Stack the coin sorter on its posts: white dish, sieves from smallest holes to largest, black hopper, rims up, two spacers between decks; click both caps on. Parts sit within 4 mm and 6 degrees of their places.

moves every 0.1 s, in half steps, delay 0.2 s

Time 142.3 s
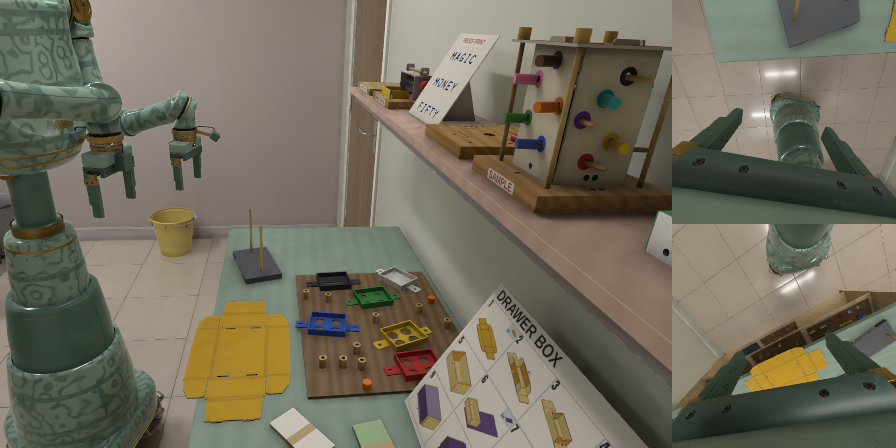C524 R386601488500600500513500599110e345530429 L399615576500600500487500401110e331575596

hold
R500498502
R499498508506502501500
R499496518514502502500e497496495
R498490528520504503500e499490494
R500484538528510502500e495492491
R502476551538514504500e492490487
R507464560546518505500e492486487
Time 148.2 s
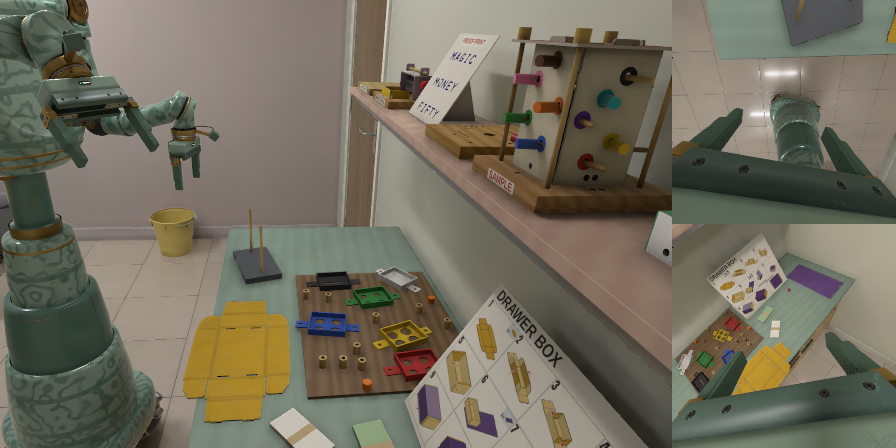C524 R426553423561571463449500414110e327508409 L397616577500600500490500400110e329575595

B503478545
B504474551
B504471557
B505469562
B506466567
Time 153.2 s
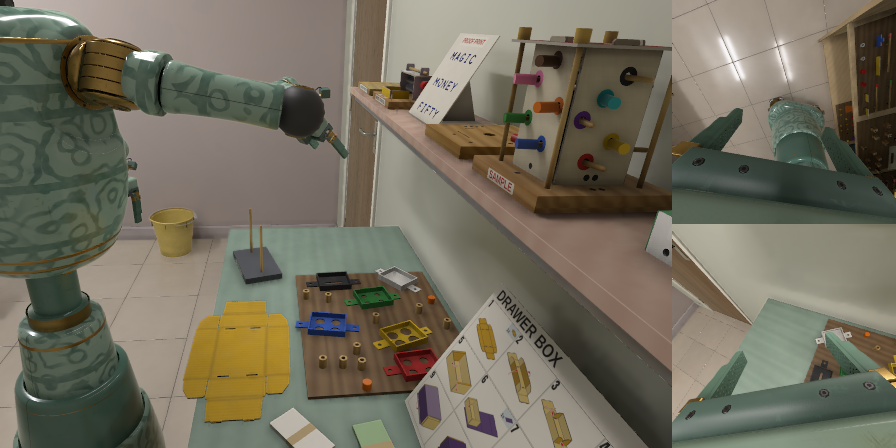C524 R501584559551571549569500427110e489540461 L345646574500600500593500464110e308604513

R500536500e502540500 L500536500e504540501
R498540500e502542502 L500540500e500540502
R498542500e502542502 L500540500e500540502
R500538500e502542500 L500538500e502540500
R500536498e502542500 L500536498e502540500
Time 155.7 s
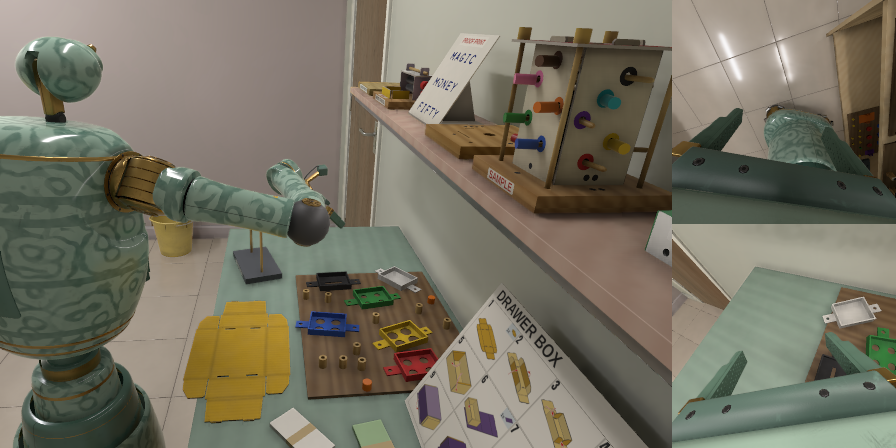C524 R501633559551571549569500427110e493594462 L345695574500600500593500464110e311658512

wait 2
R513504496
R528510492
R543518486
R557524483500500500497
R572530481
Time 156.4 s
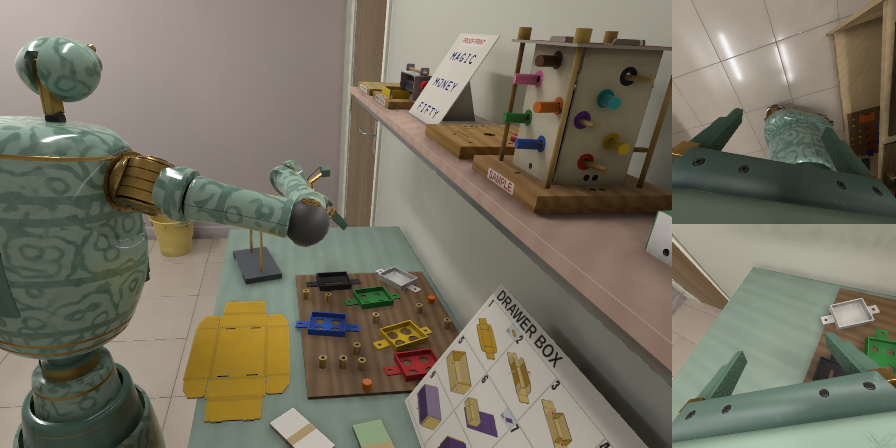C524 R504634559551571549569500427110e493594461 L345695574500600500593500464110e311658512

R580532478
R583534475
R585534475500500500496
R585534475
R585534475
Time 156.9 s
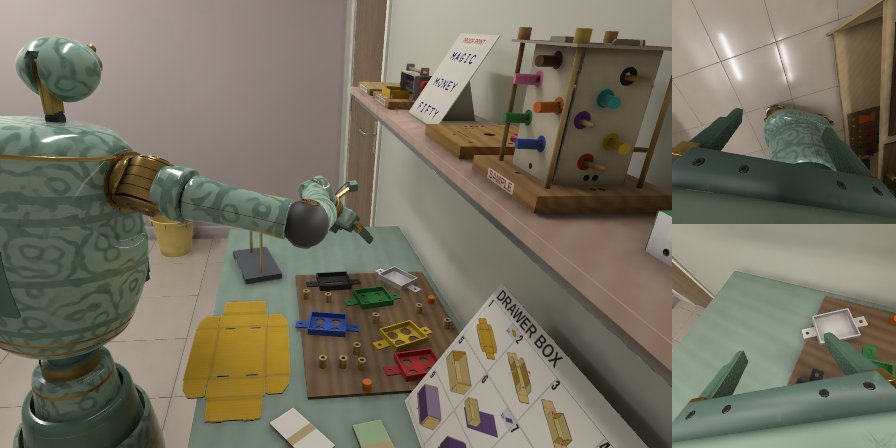C524 R522641554551571548569500427107e493592455 L345695574500600500593500464110e311658512

R583536477
R578536478
R566538482
R549538485500500500497
R528530490
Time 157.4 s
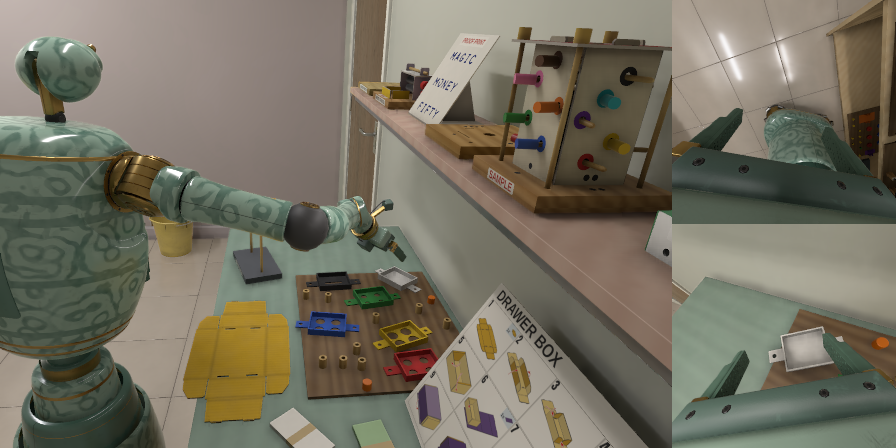C524 R548652547551571548569500427103e492594456 L345695573500600500593500464110e311658512

R513522496
R504514501
R500508500
R498502500
hold
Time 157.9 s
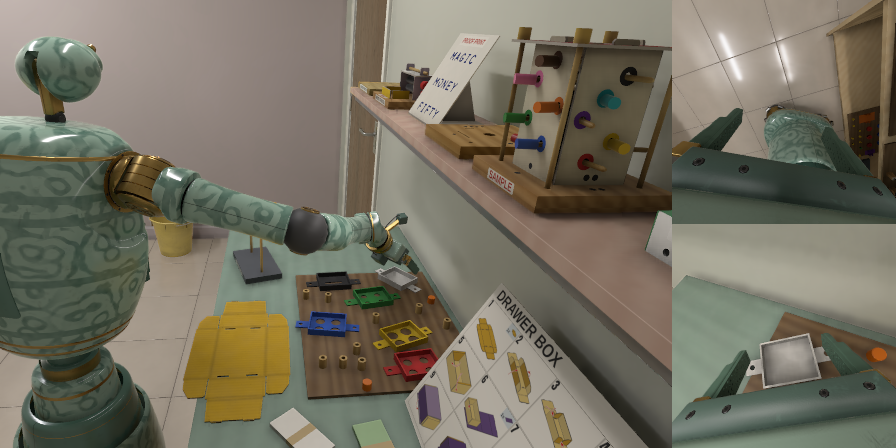C524 R555660545551571548569500427100e492598459 L345695573500600500593500464110e311658512

hold
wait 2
R498510500502500498497
R496522499502500498496
R496530499
R498534500500500500497
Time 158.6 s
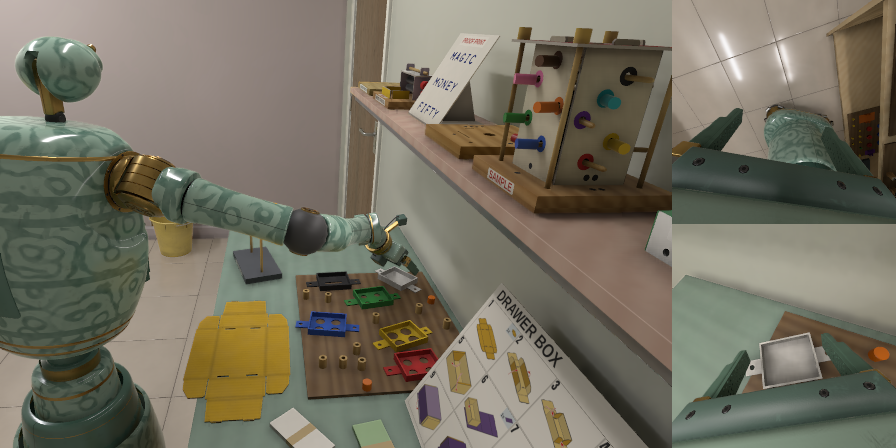C524 R555661545551571549569500427100e492598459 L345695573500600500593500464110e311658512

R500528500
R500520500500500500497
R498510498
R498502498500500500497
hold
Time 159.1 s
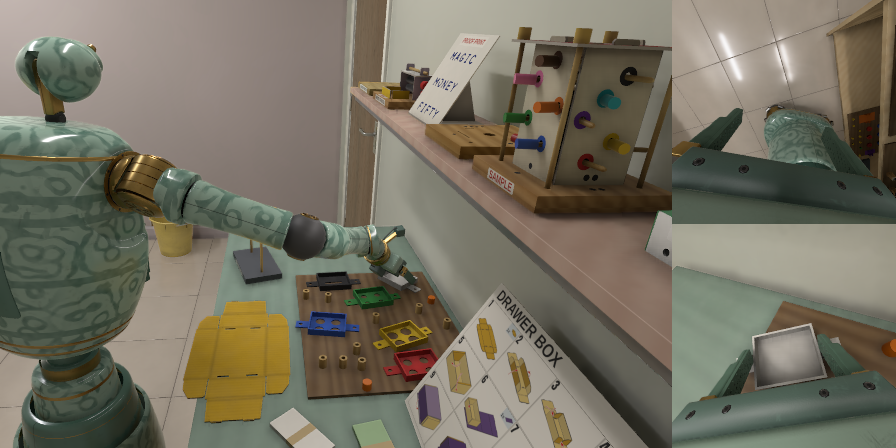C524 R555669545551570549569501427090e491602461 L345696574500600500593500464110e311658512

hold
hold
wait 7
R498490500
R498480500
R496462501
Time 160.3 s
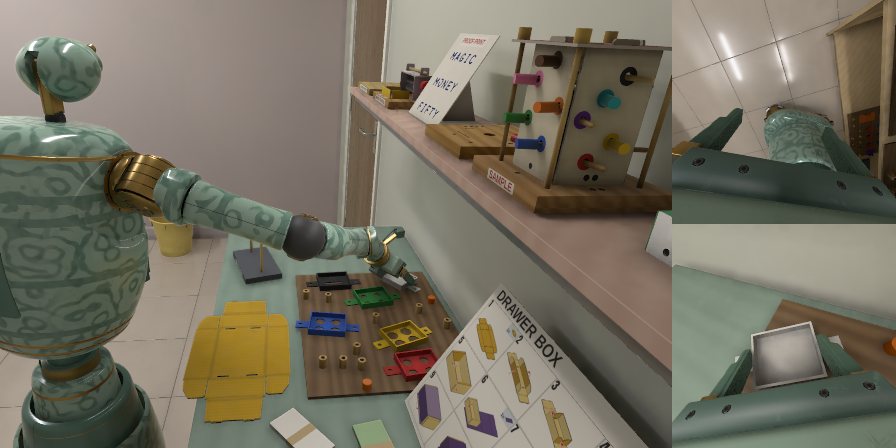C524 R554669545551570549569501427088e491602461 L345696573500600500593500464110e311658512

R492448501
R477444504500502500500
R458446508500504500500
R435452512500506500500
R418456518500508500500
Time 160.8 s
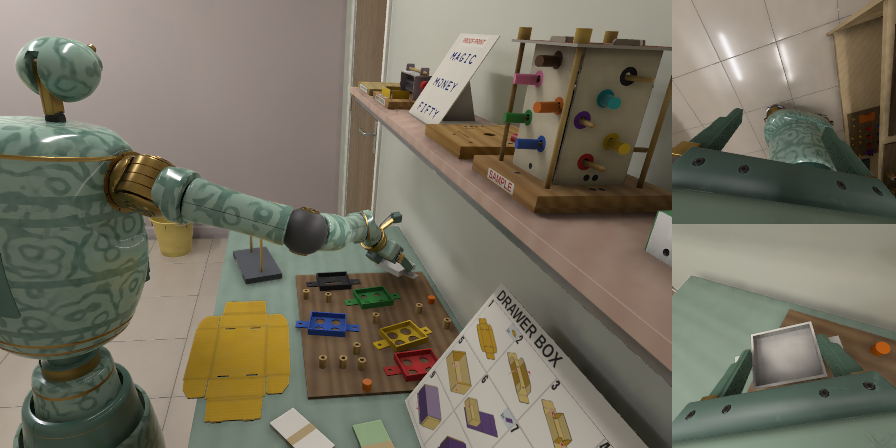C524 R551657546552570548568500427088e492597457 L345696573500600500593500464110e311658512

R412456519500508502500
R408456520500508502500
R406456520500508500500
R406456520500508500500
R406456520500510502500
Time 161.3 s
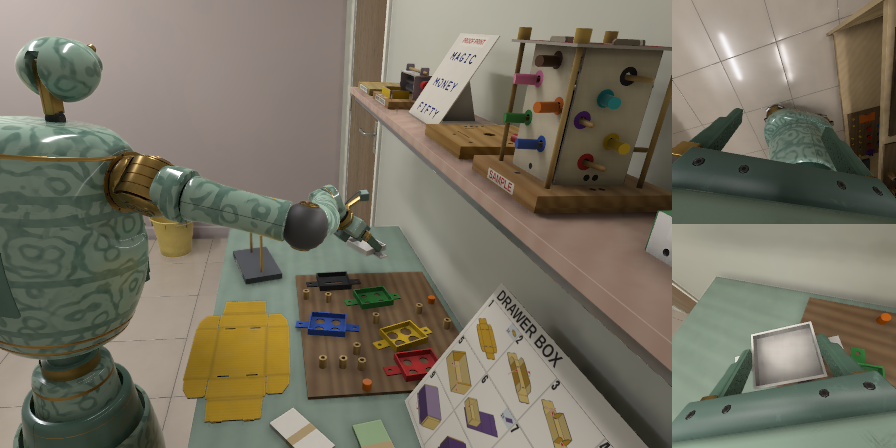C524 R528645550555571544562501422088e492593454 L345696573500600500593500464110e311658512

R406458520500510502500
R406458518500508500500e500512549
R404460517500508500500
R401464515498508502500
R399468512498510502500
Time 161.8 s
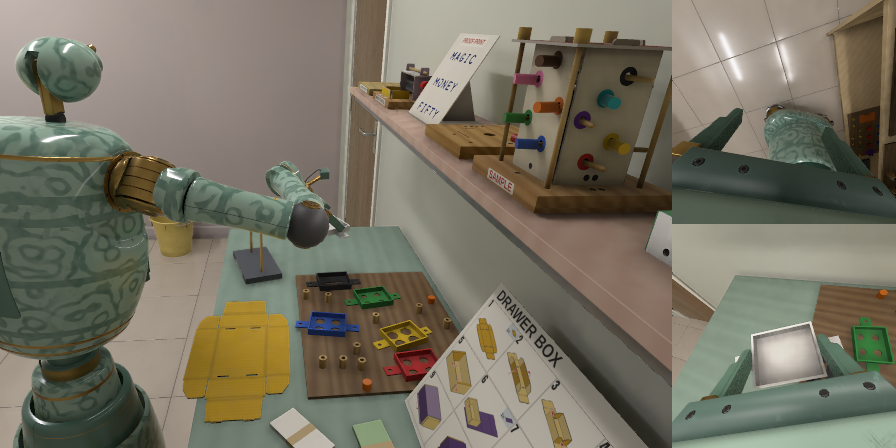C524 R502633555559570540555501417088e493595462 L345696573500600500593500463110e311658512

R397474508498510500500
R396478506500510500500
R392482505500508502500e485460595
R390486503500508502500e484412601
R393492497498508502500e472384603
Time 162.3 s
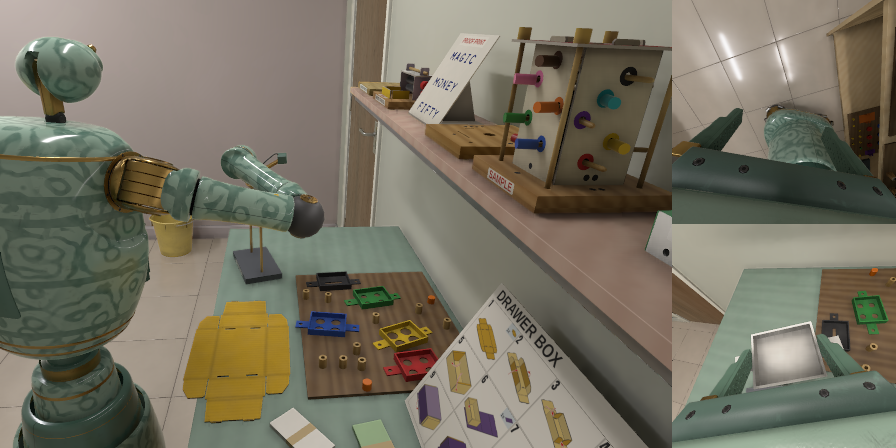C524 R474625557562571535548501412088e490600483 L345696573500600500593500464110e311658512

R398498492498510502500e454380602
R412504490498510500500e439394592
R429510491498508500500e442422572
R453516493e454454547
R476520496e476484525
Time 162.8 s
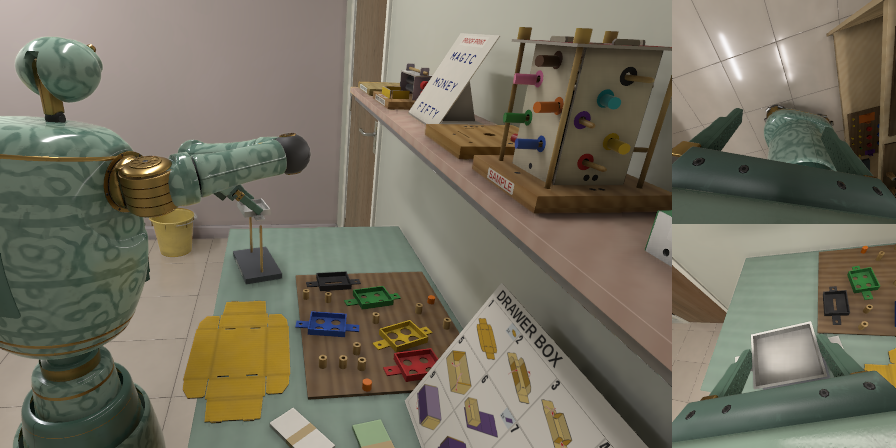C524 R448624556565570530541500409088e480572510 L345695574500600500593500464110e311658512

R492514499
R498506498
hold
hold
R512504504
R523508510500502500500
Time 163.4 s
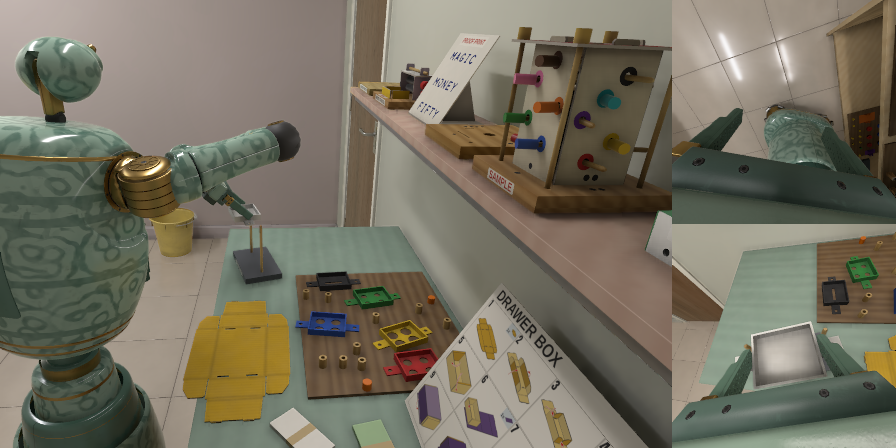C524 R444628555565570529540500408088e473567517 L345696574500600500593500464110e311658512

R531506511 L500500500
R529504511
R517504507
R508508503
R502510500
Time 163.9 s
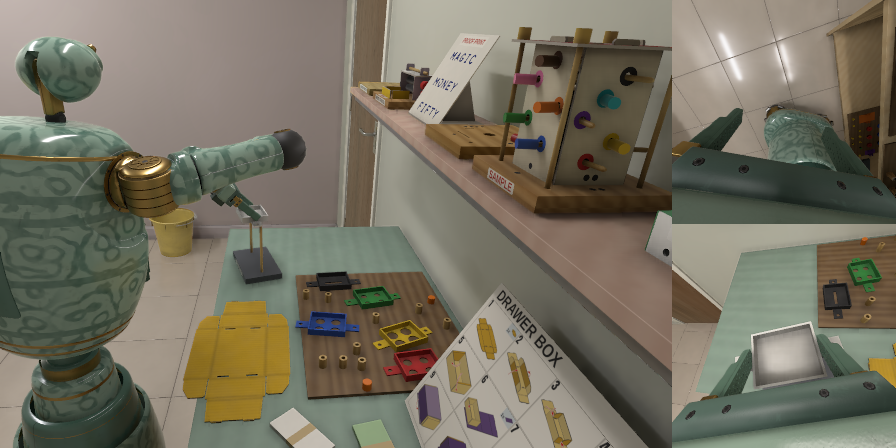C524 R449629558565571528539500408088e477571513 L345696574500600500593500464110e311658512

R500512500
R498510498
hold
hold
hold
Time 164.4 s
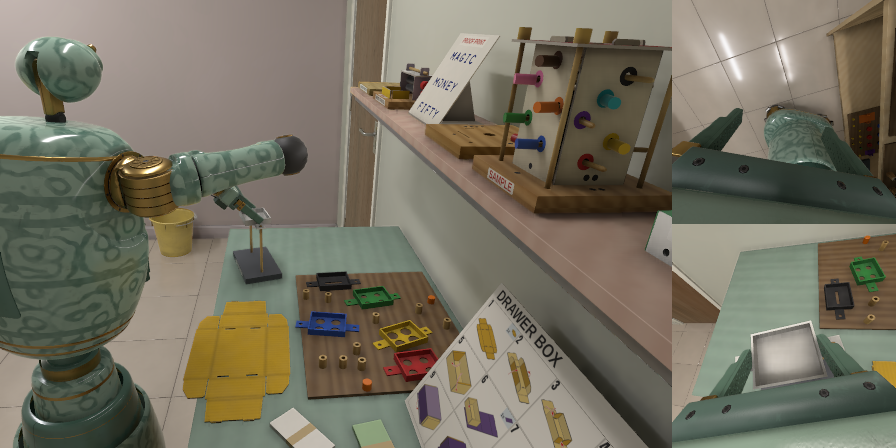C524 R450632558565571528539500408088e478574513 L345696574500600500593500464110e311658512

R498484500
R496472499
R491474494
R483482491
R474490488
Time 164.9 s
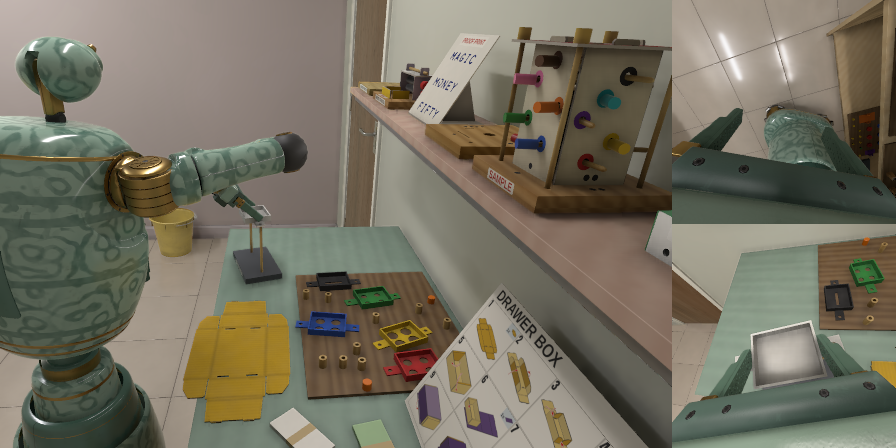C524 R450629558565571528540500408088e478571512 L345696574500600500593500464110e311658512

R468496485
R475504490
R487512494
R496510497
hold
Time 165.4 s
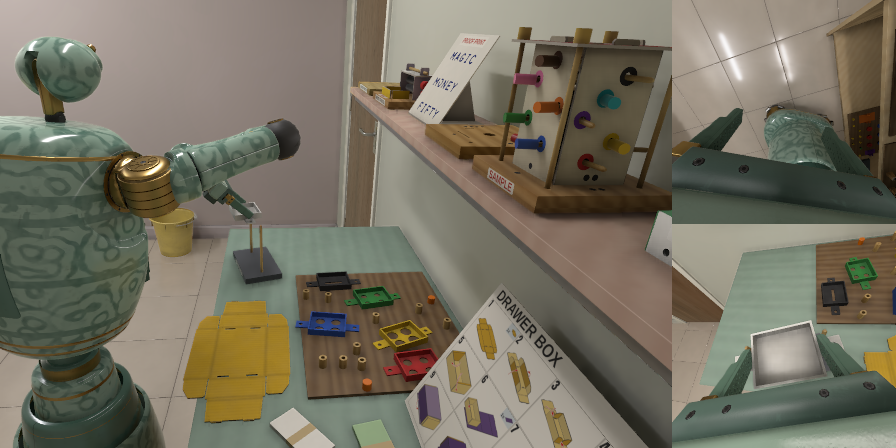C524 R444627555565570528540500408088e473566517 L345696574500600500593500464110e311658512

hold
hold
R512500504e516516488
R525500510500500502500
R532500513501500504500
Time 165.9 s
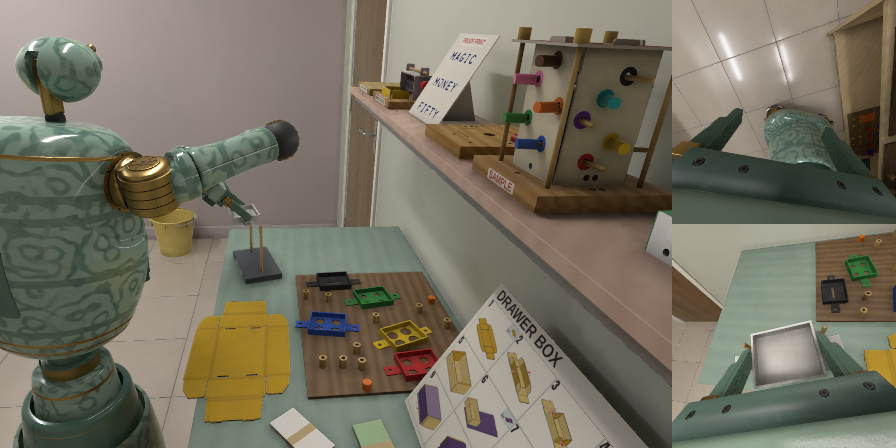C524 R444628555565571528540500408088e473566517 L345696574500600500593500464110e311658512

R532502513
R521506509
R508508503
R502510500
R500512498
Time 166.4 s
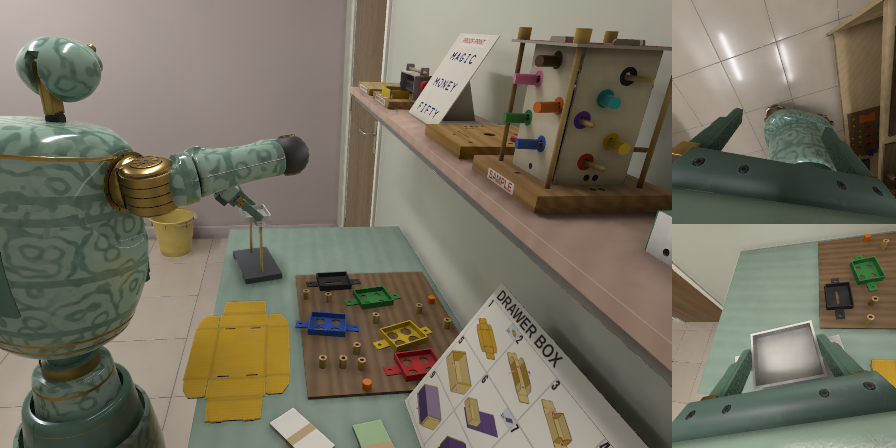C524 R451630559564572528539501408088e479573511 L345696574500600500593500464110e311658512

hold
R498502500
hold
hold
R500512498
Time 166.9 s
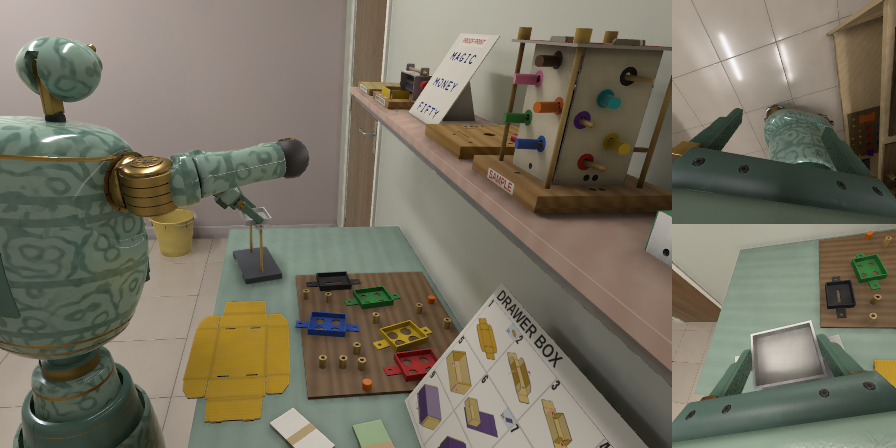C524 R451632559564572528539501408088e479575511 L345696574500600500593500464110e311658512

R500526498
R500544500
R500558500
R500568500
R498572498e497564495
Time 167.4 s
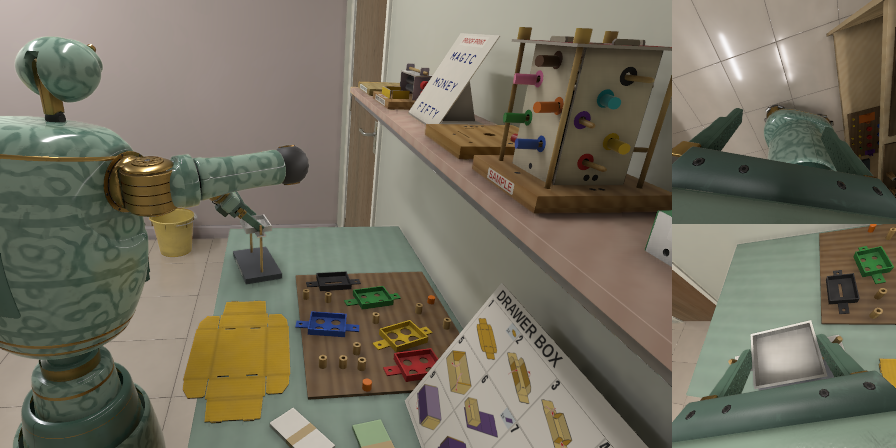C524 R451639559564572528539501408088e479579512 L345696574500600500593500464110e311658512

R498574498e495564495
R500574500
R500564500
R498552498
R498536498
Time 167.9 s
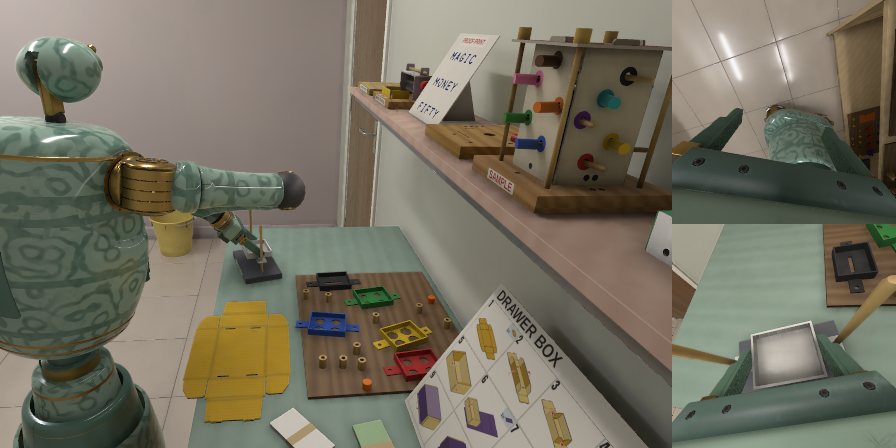C524 R451660559564572528539501408088e477595511 L345696574500600500593500464110e311658512

R500524500500500502508
R500510500
hold
hold
hold
